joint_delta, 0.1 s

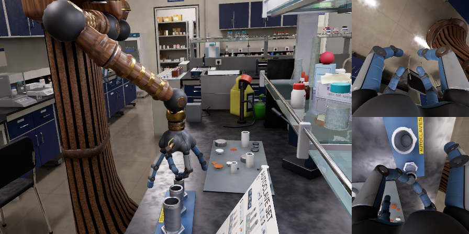R joints 97 95 -132 121 70 -52 -88, 350 -568 107, 0 0 -100, -46 89 0, 19, tips 0 -18 163, 115 0 177, 0 21 165, -115 0 177. L joints -8 -57 96 132 67 -115 108, -56 635 284, 0 0 -100, 90 -43 0, 60, tips 0 40 179, 39 0 178, 0 -39 178, -39 0 178. Torso joints 516. Base. Camera 307 -1538 606, 4 96 -27, 100 -6 -4

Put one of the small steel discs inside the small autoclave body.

R499496497496497502499485t500512490i500500500m499478482r500500500 L500500500500500500500499t500500500i500500500m500500500r500500500 B500500500
